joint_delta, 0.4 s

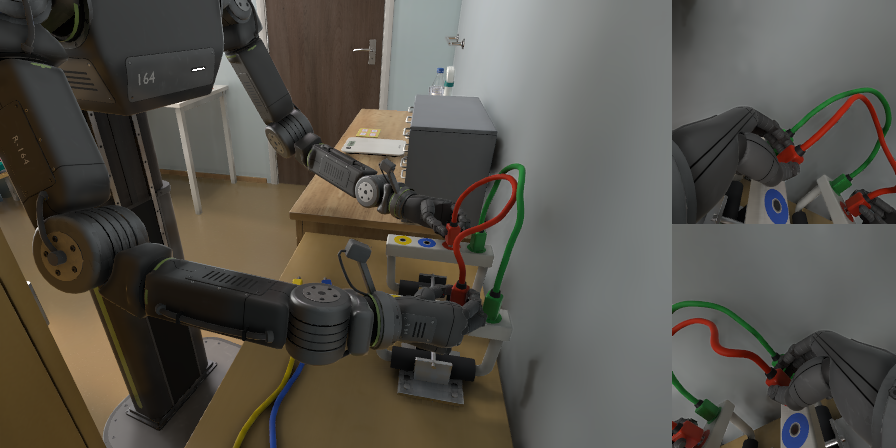R joints 22 13 -14 68 91 -31 4, 632 -92 919, 23 95 -24, 97 -23 0, 14, tips 14 25 104, 20 52 105, 5 53 105, -9 36 47, -19 35 43. L joints 13 19 -30 81 35 4 75, 596 83 918, 49 -87 -6, -87 -49 -1, 14, tips 12 -25 104, 19 -52 105, 6 -53 105, -8 -36 47, -18 -35 43. Torso joints 800. Base. Camera 639 -521 1246, -34 80 -49, 92 40 0

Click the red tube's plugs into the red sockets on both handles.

R499494504487508498481486t501532485i498482493m500483492r500500500l500500500 L502500492488501507502486t506469485i498518492m498517491r500500500l500501501 B500500500
